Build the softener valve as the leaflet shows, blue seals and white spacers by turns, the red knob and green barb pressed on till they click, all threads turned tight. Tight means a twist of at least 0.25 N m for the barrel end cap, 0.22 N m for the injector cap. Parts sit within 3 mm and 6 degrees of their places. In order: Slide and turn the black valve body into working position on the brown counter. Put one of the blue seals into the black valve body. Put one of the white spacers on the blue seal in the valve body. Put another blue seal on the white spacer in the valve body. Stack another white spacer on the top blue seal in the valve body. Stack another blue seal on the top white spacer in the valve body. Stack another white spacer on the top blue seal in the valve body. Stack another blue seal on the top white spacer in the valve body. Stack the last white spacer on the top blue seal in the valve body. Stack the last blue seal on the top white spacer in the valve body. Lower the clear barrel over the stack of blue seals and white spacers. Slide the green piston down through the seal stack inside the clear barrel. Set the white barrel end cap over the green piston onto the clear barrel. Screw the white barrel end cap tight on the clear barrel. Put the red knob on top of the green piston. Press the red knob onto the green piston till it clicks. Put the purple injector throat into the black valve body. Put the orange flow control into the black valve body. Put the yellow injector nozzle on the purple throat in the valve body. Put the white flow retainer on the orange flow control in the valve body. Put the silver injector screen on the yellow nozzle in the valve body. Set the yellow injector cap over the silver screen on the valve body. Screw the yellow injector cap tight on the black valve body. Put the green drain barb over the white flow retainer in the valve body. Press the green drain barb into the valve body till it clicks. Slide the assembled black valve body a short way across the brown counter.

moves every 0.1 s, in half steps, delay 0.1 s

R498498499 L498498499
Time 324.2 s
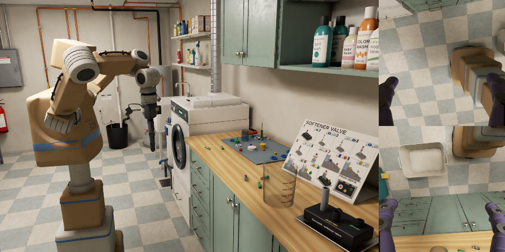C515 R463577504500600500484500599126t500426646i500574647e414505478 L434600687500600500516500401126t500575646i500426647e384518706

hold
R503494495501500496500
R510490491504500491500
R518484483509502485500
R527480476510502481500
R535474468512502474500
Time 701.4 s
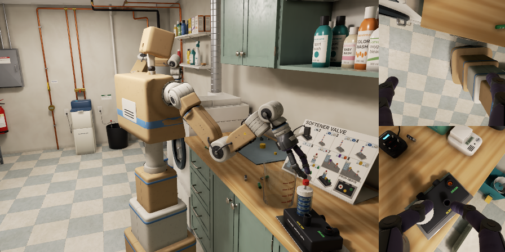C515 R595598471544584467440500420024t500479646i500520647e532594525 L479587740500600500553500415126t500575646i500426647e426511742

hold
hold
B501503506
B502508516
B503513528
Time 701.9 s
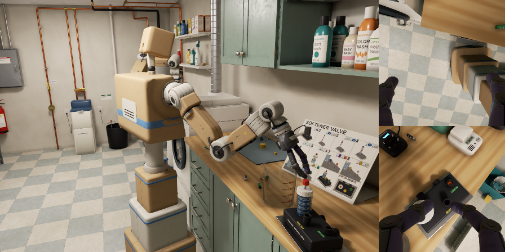C515 R595598472544584468441500419024t500479646i500520647e533594525 L478587741500600500553500415126t500575646i500426647e425511742

B505519538
L495500503 B506524549
B507529559
B507532567
B508536573
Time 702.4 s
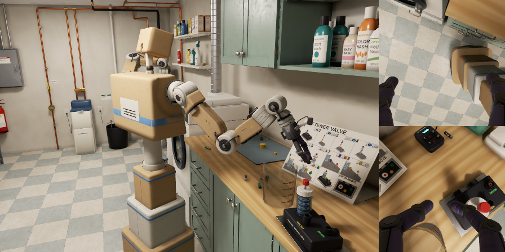C515 R612598507548584475454500411024t500479646i500520647e541594549 L454588754500600500565500424126t500575646i500426647e402511747

B508538576
B509540581
B508540582
R496496499 B508539579
B508537576
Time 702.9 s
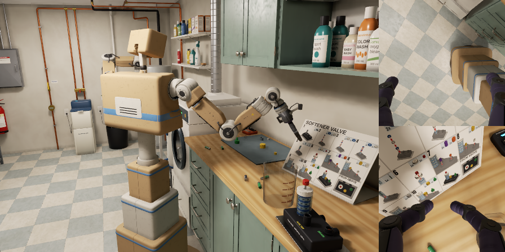C515 R627598576553584489481500402024t500479646i500520647e548594596 L406588769500600500584500446126t500575646i500426647e358511747

B508534570
B507531564
B506529558
B505524548
B505518536
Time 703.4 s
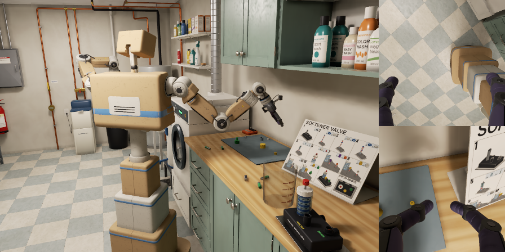C515 R624598638554584503506500400024t500479646i500520647e542594638 L362588770500600500595500469126t500575646i500426647e320511737

B503512525
B502507515
hold
hold
hold
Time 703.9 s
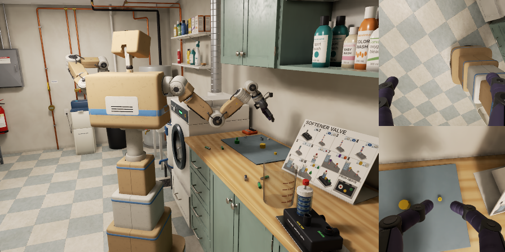C515 R619597659554584508514500401024t500479646i500520647e538594652 L347588768500600500597500477126t500575646i500426647e309511731

hold
hold
R500512500
R506532500
R513560503
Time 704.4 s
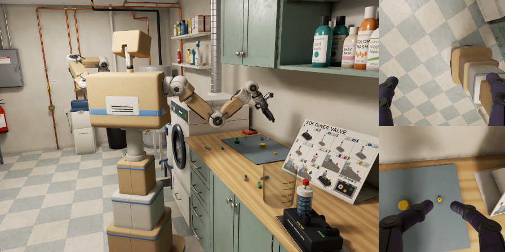C515 R620599658554584508514500401024t500479646i500520647e537594652 L347588768500600500597500477126t500575646i500426647e309511731

R517584504500498500500
R522600505
R522604507501498498500
R520602505
R516594504
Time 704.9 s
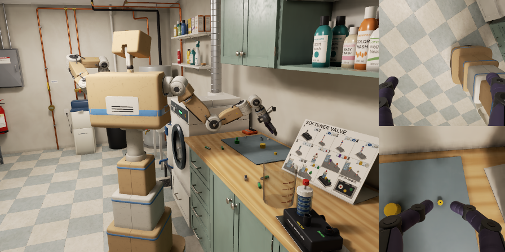C515 R625622660553584509516500401024t500479646i500520647e532599653 L348588768500600500597500477126t500575646i500426647e309511731

R511568503
R505544503
R502520499
hold
hold
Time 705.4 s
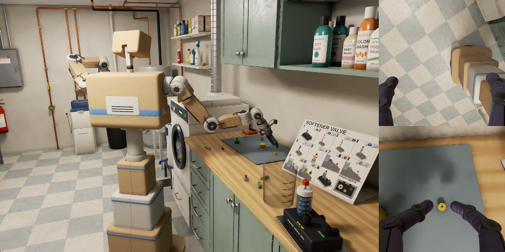C515 R628639661554584509516500401024t500479646i500520647e530601654 L348588768500600500597500477126t500575646i500426647e309511731

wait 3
R498496501
R496496501
hold
R498498499
hold
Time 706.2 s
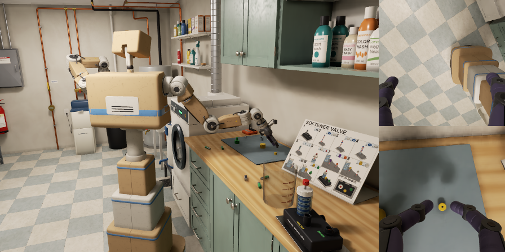C515 R628639661554584509516500401024t500479646i500520647e530601654 L348588768500600500597500477126t500575646i500426647e309511731

hold
R498504499
R498514499500498500500
R499528498
R499538498
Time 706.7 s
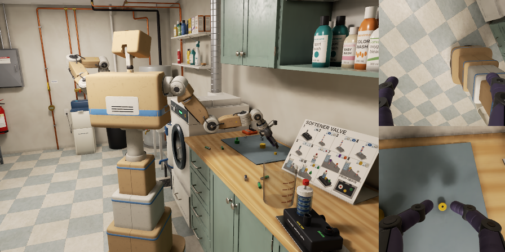C515 R628641661554584509516500401024t500479646i500520647e529601654 L347588768500600500597500477126t500575646i500426647e309511731

R499538496
R499530496
R498518499e500502492
R498508499
hold
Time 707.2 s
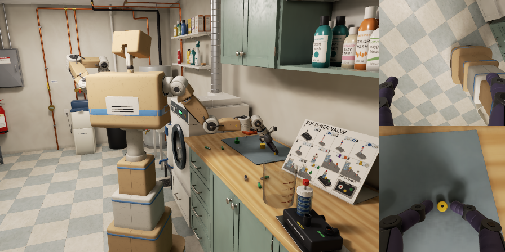C515 R629650661554584509517500401024t500479646i500520647e529601653 L348588768500600500597500477126t500575646i500426647e309511731

hold
hold
Rt500506500i500495500
hold
Rt500506500i500495500
Rt500506500i500495500
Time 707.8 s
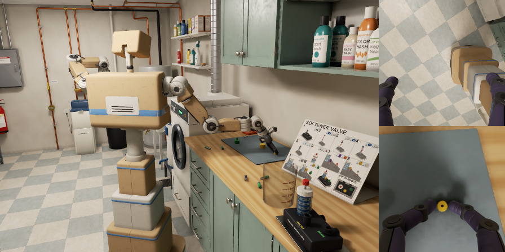C515 R629650661554584509517500401016t500484646i500517647e529601653 L348588768500600500597500477126t500575646i500426647e309511731

Rt500506500i500494500
Rt500503498i500495498
Rt500506496i500490495
Rt500508495i500486493
R498494499t500509496
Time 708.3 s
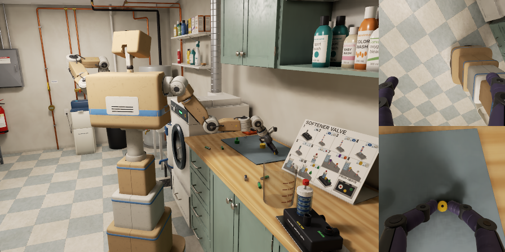C515 R629650661554584509517500401011t500486646i500514646e529601653 L347588768500600500597500477126t500575646i500426647e309511731

R498490499
R498482499i500488496
R495474497
R495470497499500498500
R493466498
